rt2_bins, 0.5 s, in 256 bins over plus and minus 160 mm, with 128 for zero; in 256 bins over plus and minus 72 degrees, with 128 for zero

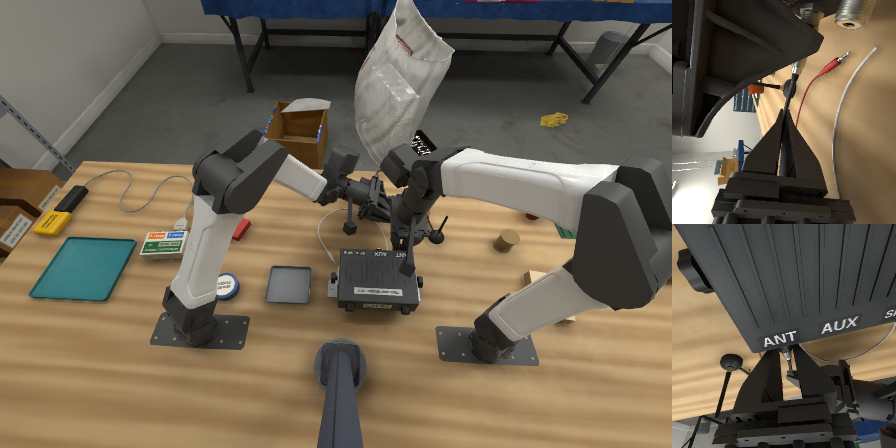R 251 -124 55, 15 8 -99, 0 100 8, 17. L 330 -124 54, -17 -94 -29, -3 29 -96, 4. Camera -88 4 634, 57 3 -82, 5 -100 0

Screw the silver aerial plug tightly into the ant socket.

0 128 129 128 92 124 129 160 128 128 128 128 128 128 249
